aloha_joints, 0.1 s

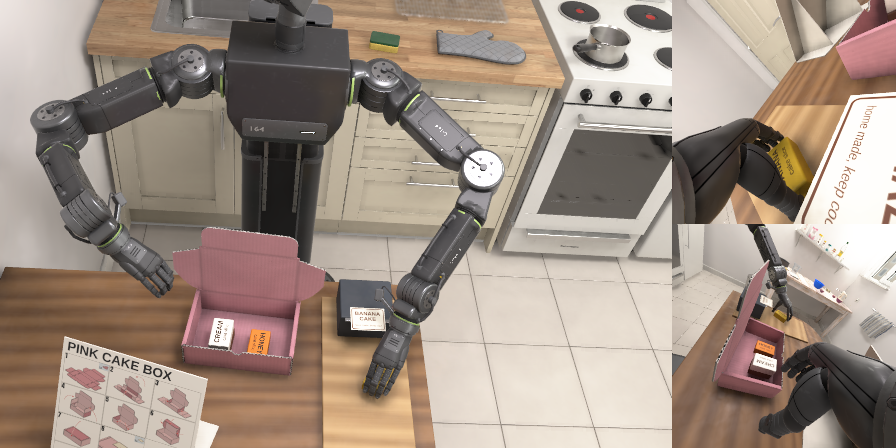R joints 63 63 -60 96 108 -72 -36, 493 -250 1023, -16 7 -98, 42 91 0, 60, tips 12 3 105, 17 75 105, 3 75 105, -10 76 102, -23 78 91. L joints 74 50 -106 84 60 -19 27, 595 227 854, 10 -6 -99, -87 47 -12, 81, tips 13 10 103, 18 -89 104, 3 -89 105, -11 -90 102, -24 -87 86. Torso joints 771. Base. Camera 1398 -13 2148, -69 9 -72, 2 99 10
[1.293, 0.873, -1.849, 1.473, 1.055, -0.328, 0.471, 1.00, 0.013, 0.010, 0.103, 0.018, -0.089, 0.104, 0.003, -0.089, 0.105, -0.011, -0.090, 0.102, -0.024, -0.087, 0.086, 1.093, 1.098, -1.044, 1.676, 1.877, -1.252, -0.621, 0.74, 0.012, 0.003, 0.105, 0.017, 0.075, 0.105, 0.003, 0.075, 0.105, -0.010, 0.076, 0.102, -0.023, 0.078, 0.091, 0.771, 0.000, 0.000, 0.000]

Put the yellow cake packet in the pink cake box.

[1.282, 0.865, -1.845, 1.460, 1.046, -0.322, 0.474, 1.00, 0.013, 0.010, 0.104, 0.018, -0.089, 0.104, 0.003, -0.088, 0.105, -0.011, -0.090, 0.102, -0.023, -0.087, 0.086, 1.093, 1.098, -1.044, 1.675, 1.877, -1.252, -0.621, 0.74, 0.012, 0.003, 0.105, 0.017, 0.075, 0.105, 0.003, 0.075, 0.105, -0.010, 0.076, 0.102, -0.023, 0.078, 0.091, 0.771, 0.000, 0.000, 0.000]
